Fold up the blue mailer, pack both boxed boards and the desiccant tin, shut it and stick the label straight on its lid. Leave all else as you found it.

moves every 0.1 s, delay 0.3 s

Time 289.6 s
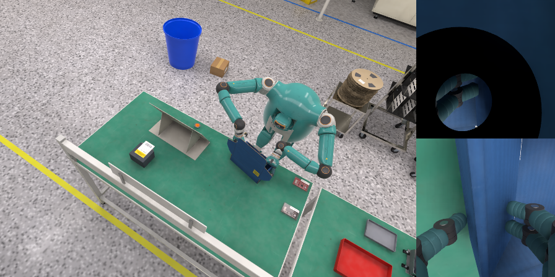C554 R591849479506597476568479430041t500471645i512530647m488529647e558782560 L633855439458562434578487439004t500508645i512487645m488487645e717816431

hold
hold
Ri500497500
Rt500502500i500498500m500499500
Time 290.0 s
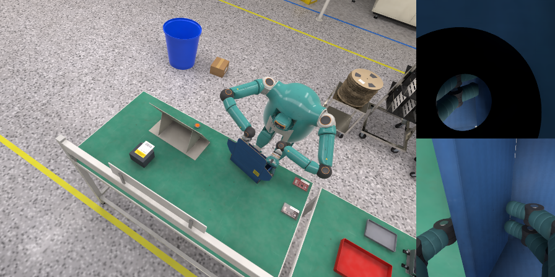C554 R591853479487599493569504428040t500471645i512529647m488528647e563781547 L633855439458562434578487439004t500508645i512487645m488487645e717816431

R499501500t500505500i500499500m500499500
R498501500m500501500
R498502501t500505500i500500499m500500499
R498502501499500499500t500504500i500499500m500499500
R498502501t500504500i500499500m500499500
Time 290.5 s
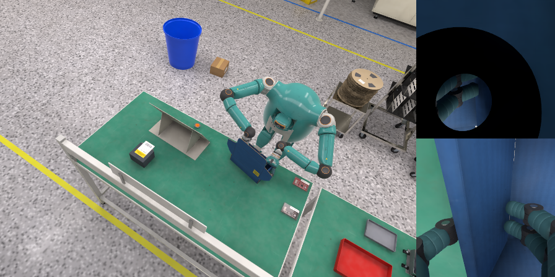C554 R591853480487599493570504428036t500475645i512529647m488528647e563781547 L633855439458562434578487439004t500508645i512487645m488487645e717816431

R498501501t500504500i500500501m500500501
R498501501499500499500t500504500i500499500
R497501501t500504500i500499500
R497502501499500498500t500504500m500499499
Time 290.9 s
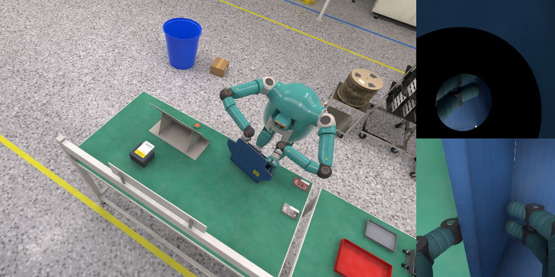C554 R591853480488599492570502428033t500480645i512530647m488529647e562781548 L633855439458562434578487439004t500508645i512487645m488487645e717816431

R498502501499500498500t500504500m500499499
R498502501499500499500t500504500
R498501501t500504501
R498501501t500502499i500497499m500497499
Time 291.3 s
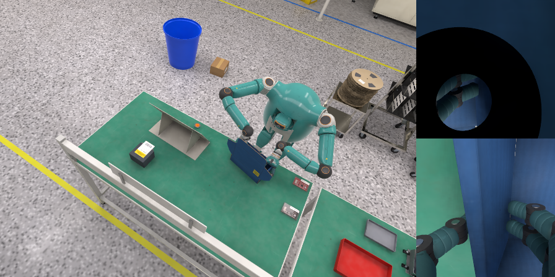C554 R590853481490599490570499428029t500484645i512531647m488530647e561782551 L633855439458562434578487439004t500508645i512487645m488487645e717816431

R498502501t500509496i500489498m500490498
Rt500517491i500482495m500483496
Rt500519490i500480494m500481495
Rt500519490i500480494m500481494
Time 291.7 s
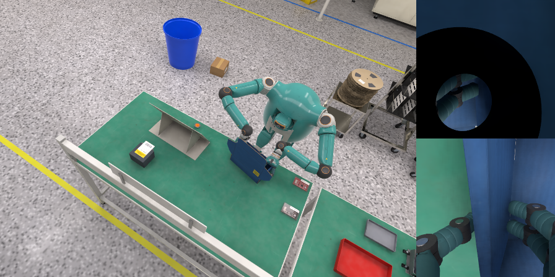C554 R590853481491599489570499428024t500488645i512530647m488529646e561782552 L633855439458562434578487439004t500508645i512487645m488487645e717816431

Rm500482495
Ri500482495
Rt500518491m500484496
Rt500518491i500486496
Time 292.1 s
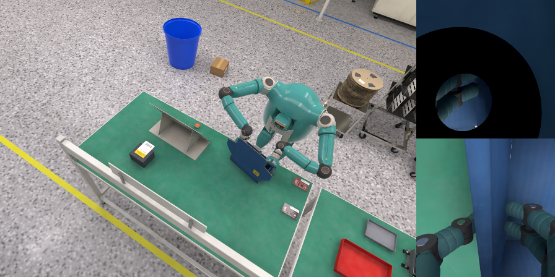C554 R589854482491599489569499428016t500491643i512525646m488524645e560782552 L633855439458562434578487439004t500508645i512487645m488487645e717816431

R500500499
R500500499t500518491i500488497
R500500499499500499500t500517491i500489497m500488496
R500500499t500517492
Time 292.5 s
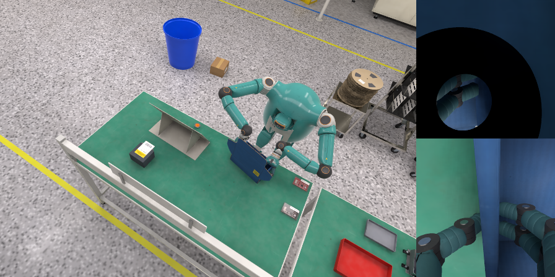C554 R589854482490599489569499428006t500494642i512518645m488518645e560782552 L633855439458562434578487438004t500508645i512487645m488487645e717816431

R499500500499500499500i500489496m500488496
R499500500m500487496
R499500500t500517491i500487496m500486495
hold
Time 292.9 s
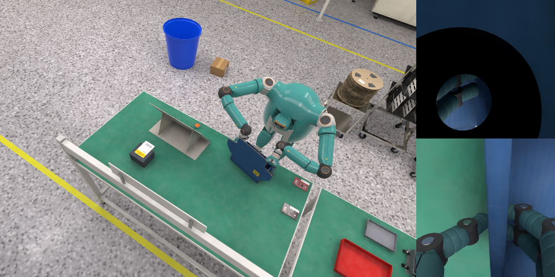C554 R588854483491599488569498428004t500497643i512518645m488518645e560782554 L633855439458562434578487439004t500508645i512487645m488487645e717816431

hold
R502501499495500510500
R505501498490499520500t500513493i500488496m500487496
R506501498487499524500t500510494i500490497m500489496
R505502499485498524500t500510495i500493498m500491497
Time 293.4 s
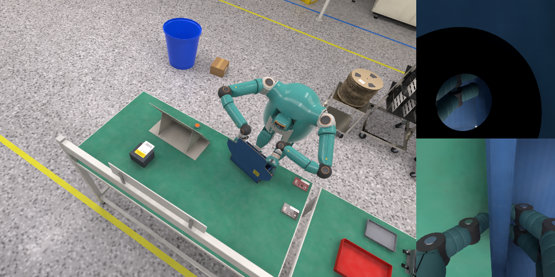C554 R588854483490599487569498428003t500498643i512519646m488519645e560782554 L633855439458562434578487439004t500508645i512487645m488487645e717816431

R505503500485497523500t500510495i500495499m500493498e508507483
R504503500486497521500t500509495i500496499m500495498
R503503499488497518500t500509495m500496498
R503503499490497514500i500497500m500497499
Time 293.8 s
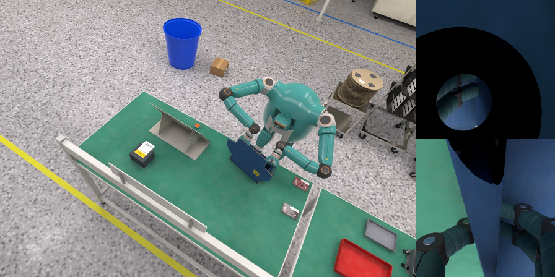C554 R589854483457585469569509429004t500495644i512517645m488517645e562783548 L633855439458562434578487439004t500508645i512487645m488487645e717816431

R502503499493498509500t500509496m500498500
R502504500495498506500m500499500
R502507500i500497499
R502509500t500511495
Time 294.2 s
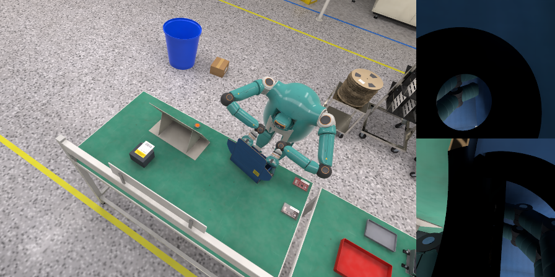C554 R589854483440567456569514429006t500494645i512518646m488516645e565787543 L633855439458562434578487439004t500508645i512487645m488487645e717816432

R502510500t500510495i500496498m500497499
R502511500
R502511500m500498499
hold
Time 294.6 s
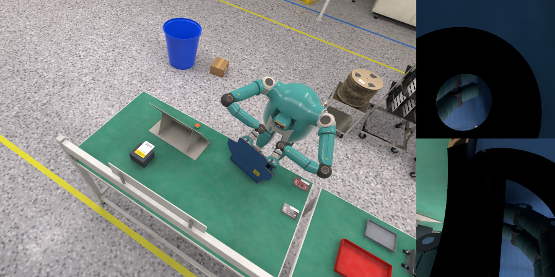C554 R589854483440566455569514429006t500493645i512518646m488516645e565788543 L633855439458562434578487439004t500508645i512487645m488487645e717816432

hold
R501506500 L500506500t500485493i500510497m500509497
R500502500 L500503500t500486493i500508497m500508497
R498501498497498504500 L499502500500500500500t500487494i500507498m500507498
R495502495497496504500 L498502501t500488495m500506498
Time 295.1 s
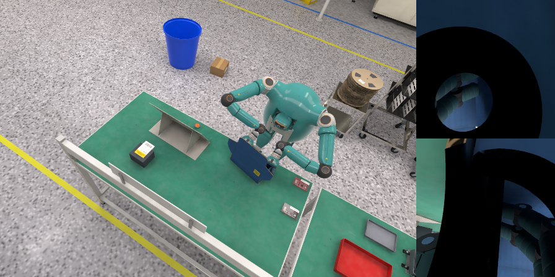C554 R590854483440566455569514429005t500493645i512517645m488515645e565788543 L634855439459563434578487439004t500508645i512487645m488487645e717816431

R491502493497495504500
R489502492497494503500 L496503501t500489495i500506498
R489503492497494502500t500509496i500495499 Lm500505498
R490503493497495502500 L497503502
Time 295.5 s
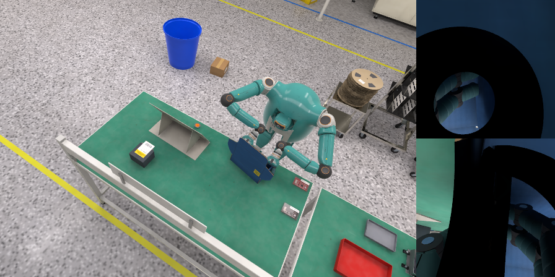C554 R589854482441565453571515431006t500494645i512518645m488515645e564787544 L634855439459562434578487439005t500509645i512487645m488487645e717816431

R494503496498496502500
Rm500497499 Li500505498m500503499
R497504499
hold
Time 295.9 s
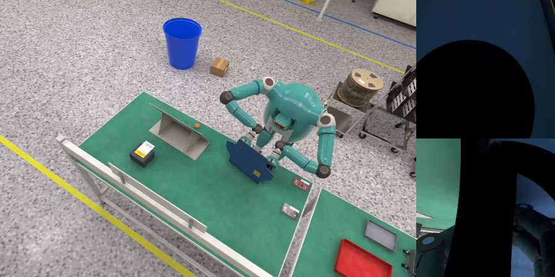C554 R585853479443564449575515435005t500494645i512518646m488516645e563785547 L633855439460562433579486441006t500510645i512487645m488488645e715816432

Rt500507497i500496499m500498500 Lt500491496i500504498m500502499
R497503499t500502499i500499500m500499500 Lt500497499i500501500m500501500
Rt500499500i500501500m500501500 Lt500501500i500499500m500499500
R497502499t500498500i500502500m500502500 Lt500502500i500498500m500498500
Rt500497500i500504500m500504500 L500502501t500502499i500496500m500496500
Rt500496500i500505500m500505500 Lt500503499i500495500m500495500
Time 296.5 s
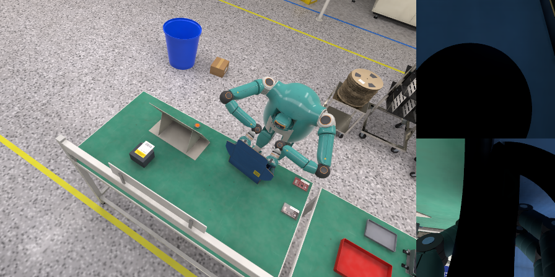C554 R585853478443564448575515436007t500493645i512519646m488516645e563785547 L632855439460563433579486440008t500512646i512486646m488488645e715816432

Rt500488500m500505501 Lt500509500i500495501m500494501
Ri500501500m500502501 Lt500509500i500497501m500497501
Ri500498501m500499501 Lt500505500m500498501
R499502501500500499500i500496501 L501500500501501500500t500504500i500496501m500496501
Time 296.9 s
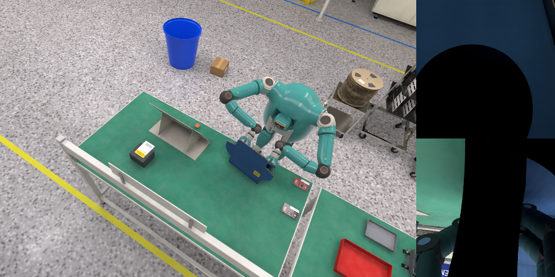C554 R585853478443563447576515436017t500487645i512523646m488520645e563785547 L632855439459563434578487439017t500517645i512482646m488483645e715816432

R502492503500501493500e496489508 L503490501507502500500t500511500i500486500m500488500
R506481505501502486500i500498500e493479515 L506477501514504500500t500512500i500482500m500487500
R508474505504502484500 L507471503517504499500i500489500
R508474506508501484500 L507472504517502496500i500496500
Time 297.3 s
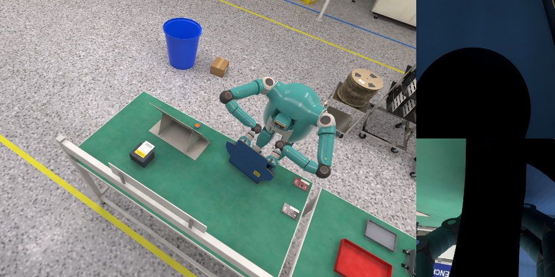C554 R586852479446566448576511436024t500479645i512521647m488520646e562783548 L633853439459566437578489438031t500525646i512477647m488477647e716814431

R506474507511501485500 L506473505516501492500i500501500
R505475508513501487500m500501500 L506475505515501489500m500499500e494475494
R504475508514500487500 L507476505514500488500e491476496
R504477507513500488500 L506478505513500489500
